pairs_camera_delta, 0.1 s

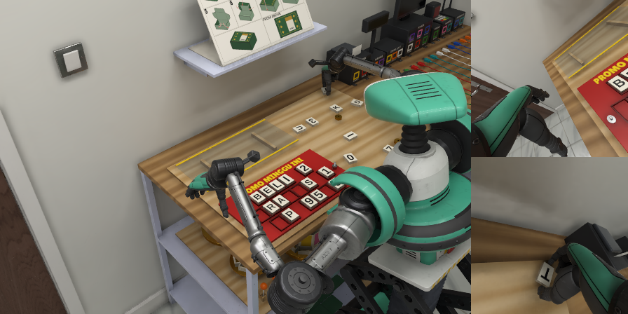R 386 -293 2013, 4 78 62, -7 -62 78, 32, tips 15 14 124, 15 79 125, 6 44 74, -10 40 66, -22 40 59. L -65 129 1328, 5 79 61, 64 45 -63, 96, tips 15 12 123, 21 -106 124, 4 -106 125, -13 -107 122, -28 -104 102. Base. Camera 1898, -5 -79 -62

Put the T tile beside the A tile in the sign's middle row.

R: position x=+0 y=+3 z=+2 rotation rx=+0.0 ry=+0.0 rz=+0.0 grip=-6 thumb thumb_x=+1 thumb_y=+4 thumb_z=+0 index index_x=+0 index_y=-5 index_z=+0 middle middle_x=+0 middle_y=+0 middle_z=-1 ring ring_x=+0 ring_y=+1 ring_z=+0 little little_x=+0 little_y=+0 little_z=+0 | L: position x=+0 y=+0 z=+0 | base forward=+0 left=+0 turn_left=+0.0
